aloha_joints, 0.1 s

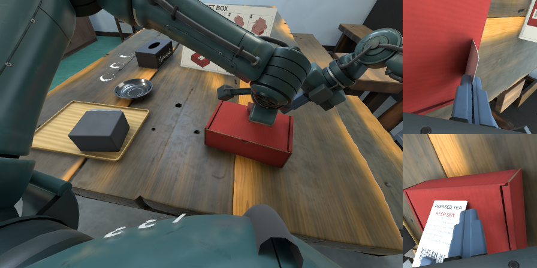R joints 96 36 -94 81 -63 66 44, 546 -86 117, 4 53 -85, -5 -85 -53, 0. L joints 120 11 -112 111 67 -70 13, 487 -17 152, 69 -4 -72, 72 -5 69, 0. Torso joints 250. Base. Head 18 47. Camera 105 25 418, 65 21 -73, 31 -95 0
[2.099, 0.190, -1.956, 1.931, 1.176, -1.228, 0.225, 0.00, 1.675, 0.625, -1.641, 1.415, -1.101, 1.161, 0.772, 0.00, 0.250, 0.000, 0.000, 0.000, 0.319, 0.816]

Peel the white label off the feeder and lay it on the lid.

[2.086, 0.169, -1.972, 1.952, 1.121, -1.240, 0.284, 0.00, 1.674, 0.619, -1.641, 1.412, -1.102, 1.159, 0.775, 0.00, 0.250, 0.000, 0.000, 0.000, 0.319, 0.815]
